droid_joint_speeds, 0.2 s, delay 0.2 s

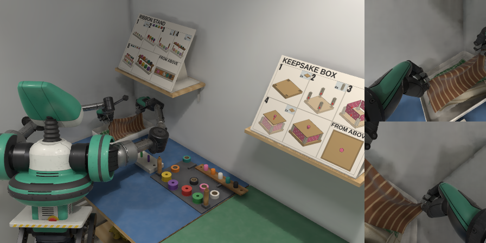R joints 95 46 -68 58 114 -36 -50, 799 -278 120, 48 20 -86, 66 56 50, 0, tips 15 44 123, 20 56 126, 3 54 124, -13 50 122, -28 52 109. L joints 115 -11 -93 59 50 -91 109, 665 -129 127, 28 -10 -96, -79 -59 -16, 0, tips 17 -43 122, 21 -57 125, 4 -54 124, -13 -51 122, -27 -53 109. Torso joints 114. Base. Camera -1283 -538 1165, 88 1 -47, 1 -100 1

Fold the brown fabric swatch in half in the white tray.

[0.01, -0.19, -0.01, -0.23, -0.02, -0.03, -0.02, 1.00, 0.000, 0.000, 0.000, 0.000, 0.000, 0.000, 0.000, 0.000, 0.000, 0.000, 0.000, 0.000, 0.000, 0.000, 0.000, -0.06, 0.04, -0.04, -0.02, -0.05, 0.08, -0.04, 1.00, 0.000, 0.000, 0.000, 0.000, 0.000, 0.000, 0.000, 0.000, 0.000, 0.000, 0.000, 0.000, 0.000, 0.000, 0.000, 0.000, 0.000, 0.000, 0.00]
